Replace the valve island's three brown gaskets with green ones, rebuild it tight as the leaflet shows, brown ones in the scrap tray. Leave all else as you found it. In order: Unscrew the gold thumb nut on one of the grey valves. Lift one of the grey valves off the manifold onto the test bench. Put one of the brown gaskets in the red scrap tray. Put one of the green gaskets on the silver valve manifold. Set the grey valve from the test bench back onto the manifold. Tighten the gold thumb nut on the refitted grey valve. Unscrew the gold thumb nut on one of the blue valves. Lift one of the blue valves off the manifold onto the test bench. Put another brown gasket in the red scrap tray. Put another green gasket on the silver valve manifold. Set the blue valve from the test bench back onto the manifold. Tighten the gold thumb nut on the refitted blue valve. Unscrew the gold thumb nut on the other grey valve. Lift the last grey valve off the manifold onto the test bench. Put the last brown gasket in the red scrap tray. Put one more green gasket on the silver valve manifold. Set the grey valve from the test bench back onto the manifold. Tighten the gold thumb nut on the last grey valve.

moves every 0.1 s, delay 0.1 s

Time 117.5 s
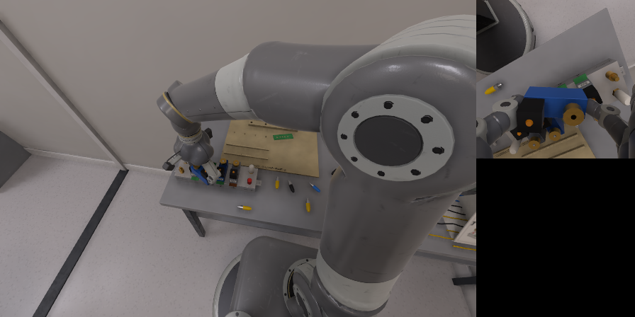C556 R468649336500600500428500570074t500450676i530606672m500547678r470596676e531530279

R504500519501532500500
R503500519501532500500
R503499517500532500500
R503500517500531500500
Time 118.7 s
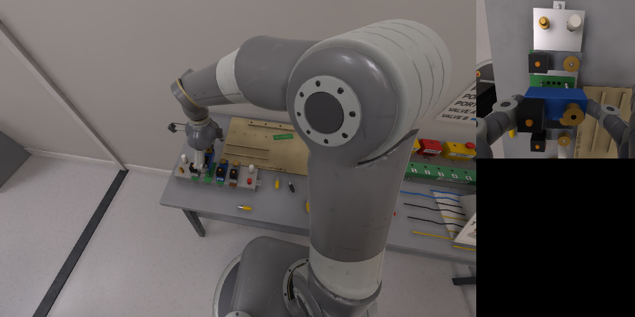C556 R470653352500600500516500599074t500450676i530606672m500547678r470596676e526534288

hold
R500500500
R500502501500501500500
R500504501
R500504500
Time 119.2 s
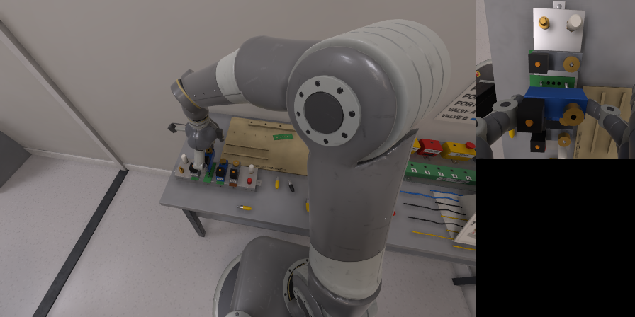C556 R470653352500600500516500599074t500450676i530606672m500547678r470596676e526534288

R500504499
R500504499
R500503500
hold
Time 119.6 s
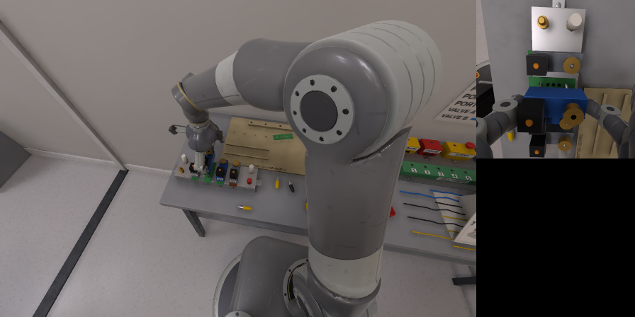C556 R470655352500600500517500599074t500450676i530606672m500547678r470596676e526535289

hold
hold
R501506500
R501513500
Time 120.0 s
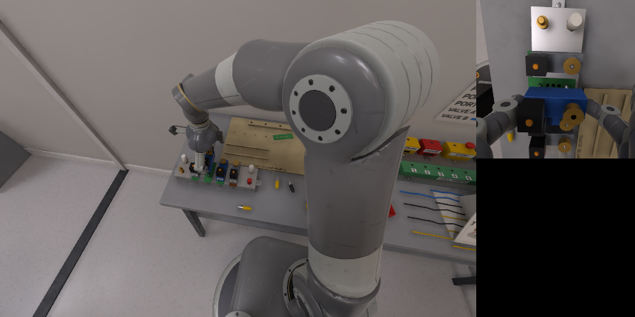C556 R470656352500600500517500599074t500450676i530606672m500547678r470596676e526535289

R500516500
R500514500
R500511500
R500510500
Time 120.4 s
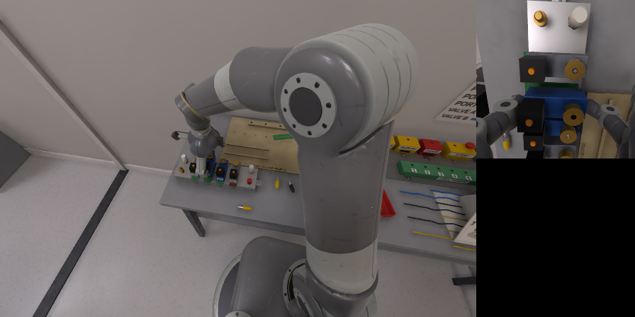C556 R470663352501600500517500599074t500450676i530606672m500547678r470596676e524537292

R500510500
R500509500
R501505500
hold
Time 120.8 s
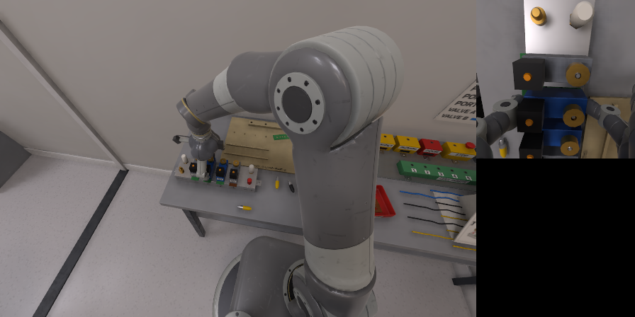C556 R470667352500600500517500599074t500450676i530606672m500547678r470596676e523538294

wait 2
R500500500t500508499m500488499r500499500
Rt500501500i500501500m500499500r500501500
Rt500498500m500501500r500501500
R500499500t500497500m500503500r500501500
R500494501t500496500i500501500m500503500r500499500
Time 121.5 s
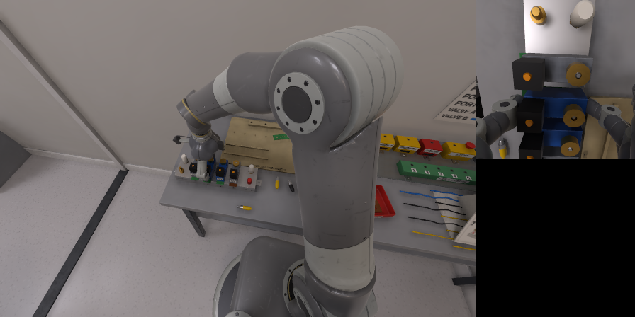C556 R470667352500600500517500599077t500449676i530605672m500549678r470597676e523538294

R501489501t500492500i500505497m500508500r500507496
R501486501t500491500i500511492r500515491
R500487501t500494500i500512491r500520487
R500492500t500498500i500508494r500516489
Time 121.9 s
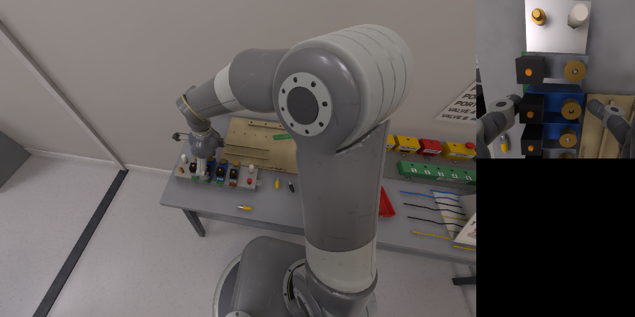C556 R470663353500600500517500599090t500442676i530610669m500555678r470602673e524537292

Ri500505496r500514490
Ri500505496r500509493
Ri500506495r500506495
R498500499i500507494r500502498
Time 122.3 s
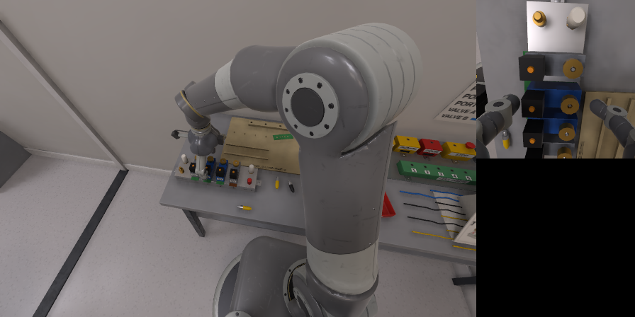C556 R470661352500600500517500599094t500440676i530618663m500557678r470622659e524536292

R487500493r500505496
R478500486r500505496
R488500481
R506500480r500501499
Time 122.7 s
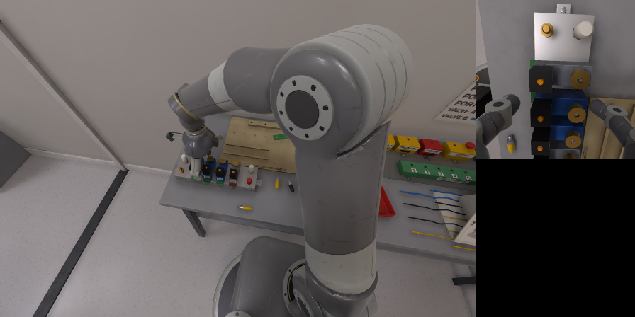C556 R465661349500600500517500599094t500440676i530624658m500557678r470624658e522537291

R518499485
R524500488
R520500484m500486501
R511500483m500480502
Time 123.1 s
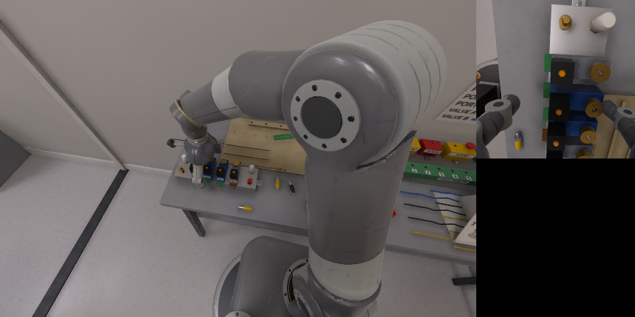C556 R470661343500600500515500599109t500440676i530624657m500573676r470624658e526534285

R509500499m500477502
R510500520m500480501
R499500532m500491500
R482500530m500503500
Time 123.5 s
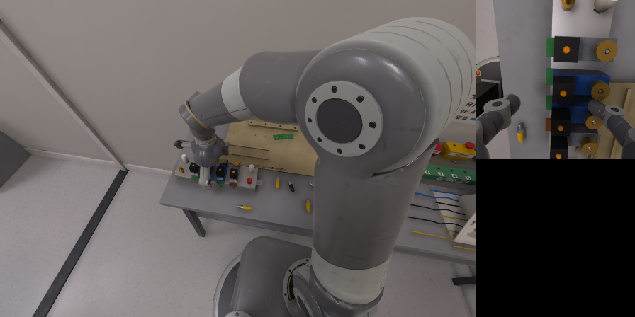C556 R475661344500600500517500599088t500440676i530624657m500552678r470623658e528533285

R471500511m500508500
R473500491
R489499481
R505500480
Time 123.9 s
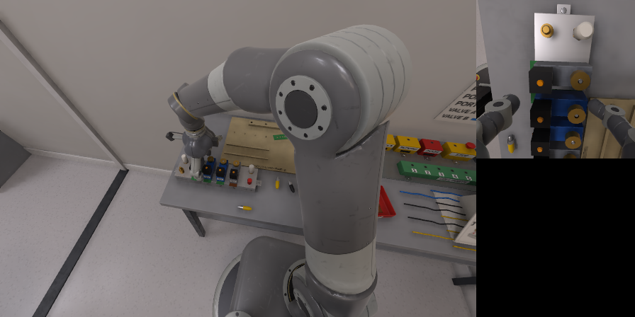C556 R465661349501600499517501599093t500440676i530625657m500556678r470623658e522537291

R517500485
R524500488
R522500484m500487501
R512500482m500480501
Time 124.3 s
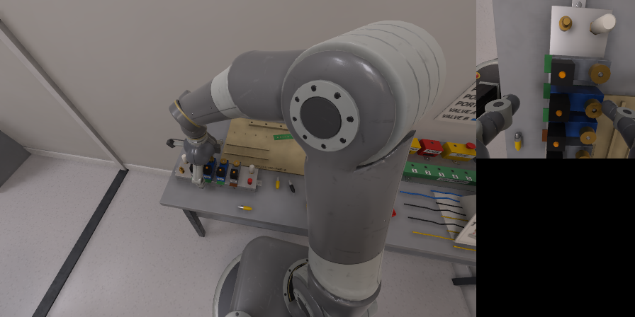C556 R470661344500600501515499599110t500440676i530625657m500573677r470623658e526534286

R509500499m500478501
R509500520m500480500
R499500532m500491500
R483500529m500503500
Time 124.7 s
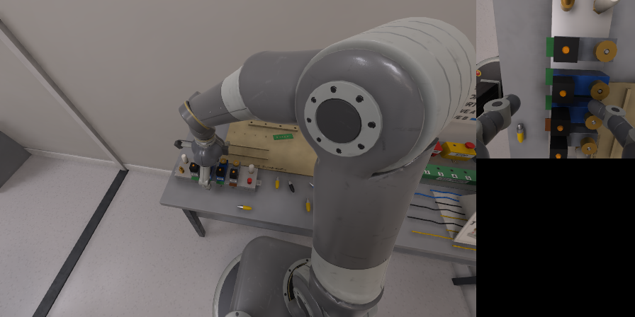C556 R475661344500600500517500599088t500440676i530625657m500552678r470623658e527533285

R472500511m500507501
R473500492m500508501
R488499481
R505500479m500502500
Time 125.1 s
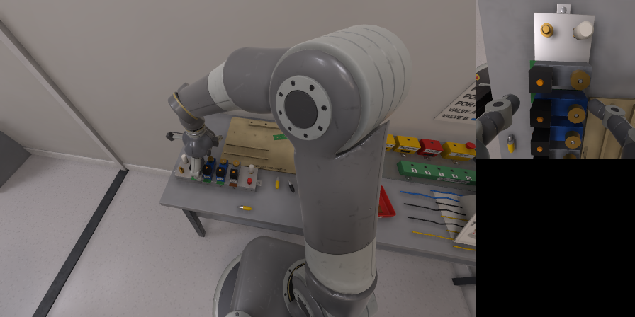C556 R465661349501600499517501599092t500440676i530625657m500555678r470623658e522537291

R517500485
R524500488
R522500484m500487500
R512500482m500480501
